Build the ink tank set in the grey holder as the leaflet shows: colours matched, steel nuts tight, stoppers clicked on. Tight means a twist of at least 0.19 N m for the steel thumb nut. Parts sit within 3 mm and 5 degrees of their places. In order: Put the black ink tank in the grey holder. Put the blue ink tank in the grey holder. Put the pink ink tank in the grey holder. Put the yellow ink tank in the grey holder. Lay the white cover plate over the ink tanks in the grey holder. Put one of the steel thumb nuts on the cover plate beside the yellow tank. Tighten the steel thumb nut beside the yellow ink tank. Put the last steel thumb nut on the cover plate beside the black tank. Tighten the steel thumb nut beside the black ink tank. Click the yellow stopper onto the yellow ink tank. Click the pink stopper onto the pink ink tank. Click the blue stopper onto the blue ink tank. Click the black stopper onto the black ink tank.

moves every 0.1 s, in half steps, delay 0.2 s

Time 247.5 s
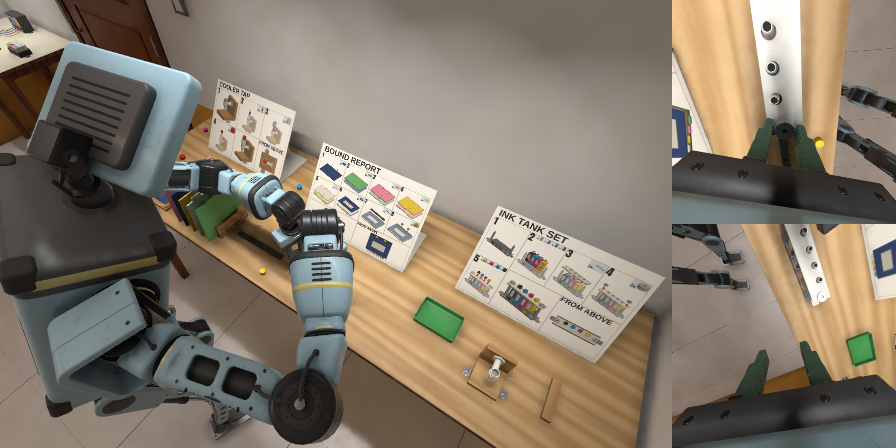C550 R491685361500600500573500568044e489643284 L467732414500600500420500440025e403687456

L500500500500500500494
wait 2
L500500500500528500500
L500500500501558498500
L500500500501582498500e505478510
L500500500501600498500
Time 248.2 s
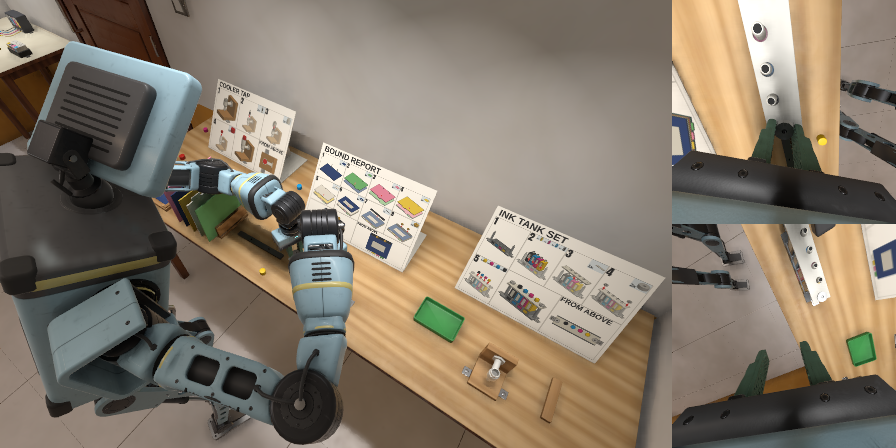C550 R491685361500600500573500568044e489643284 L467732414500600500413500451023e403687457

L500500500501608498500
L499500497501610498500
L498500499501610498500e507476511
L498500499501610498500
L498500499501610498500
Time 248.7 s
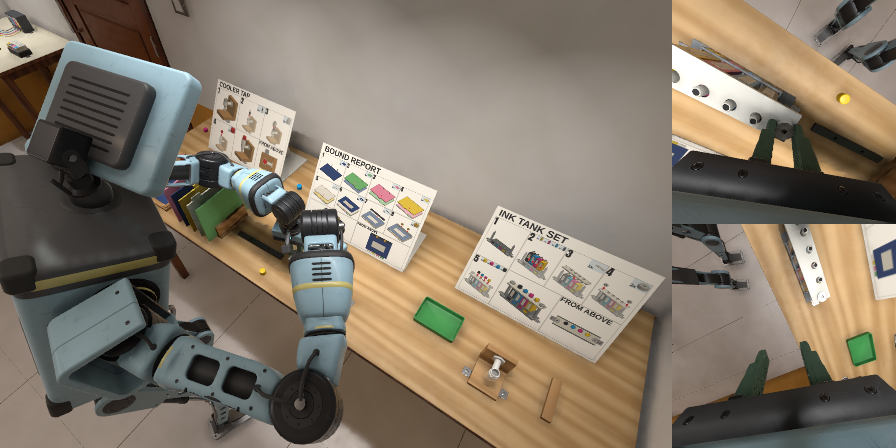C550 R491685361500600500573500568044e489643284 L467732415500600500409500541023e404682459

L496500499501610498500
L496500499500610500500e504478506
L496500499502610501500
L496500499503610499500
L496500500501610498500
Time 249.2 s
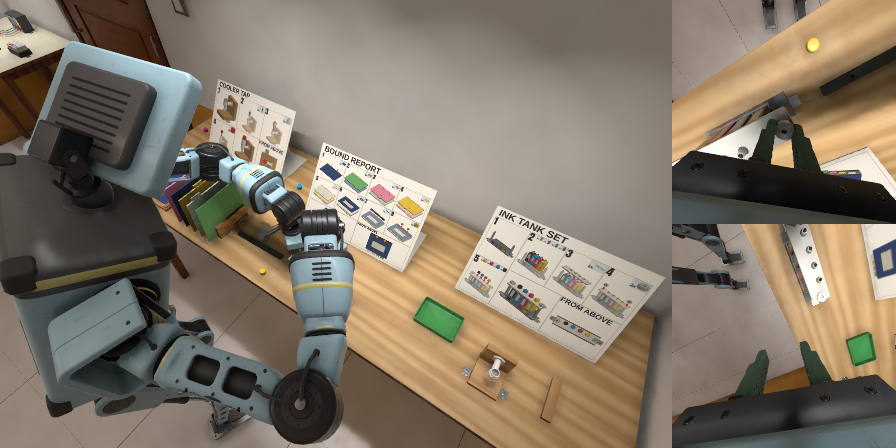C550 R491685361500600500573500568044e489643284 L468732414501600500487500599023e405676461

L496500500500610500500
L496500500502608501500e505480504
L496500500502610501500
L496500500503610499500
L497500501501610498500
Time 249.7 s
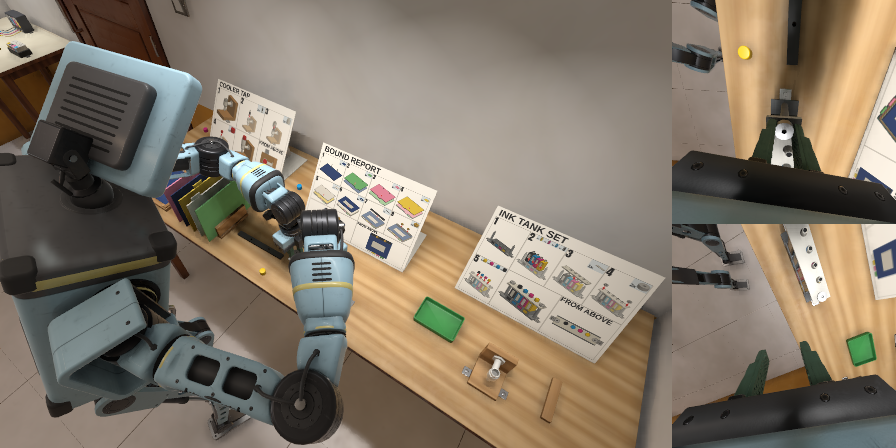C550 R491685360499600500573500568044e489643284 L468732414500600500577500563023e406672462

L497500501501610498500e502484501
L497500501501608498500
L497500501501608498500
L497500501501610498500
L499500502501610498500e504486501
